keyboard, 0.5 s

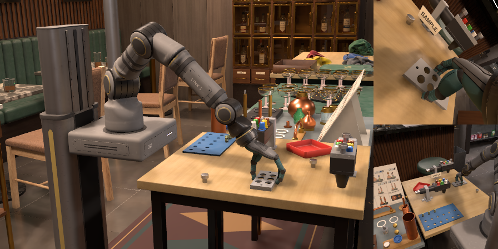R 210 481 1220, 0 100 0, 92 0 -39, 54, tips 13 5 105, 20 71 105, 6 71 105. Base. Camera 488, -1 25 97, 100 3 0

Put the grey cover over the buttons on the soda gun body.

> d1 r46 w5 x15
